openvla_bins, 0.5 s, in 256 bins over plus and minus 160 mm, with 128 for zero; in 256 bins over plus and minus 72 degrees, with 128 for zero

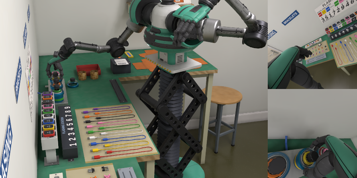R -446 -73 2020, 1 91 40, -90 -17 40, 61, tips 15 8 125, 24 84 125, 6 84 125, -10 43 56, -22 42 51. L 204 -183 1329, 0 92 40, 88 -19 44, 96, tips 15 12 123, 21 -106 124, 4 -106 125, -13 -107 122, -28 -104 102. Base. Camera 1634, 0 -92 -39

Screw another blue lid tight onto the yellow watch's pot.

129 128 128 128 33 87 159 128 130 128 128 128 128 128 128 128 128 126 132 128 126 132 128 128 128 128 128 128 255 128 128 128 128 128 128 128 128 128 128 128 128 128 128 128 128 128 128
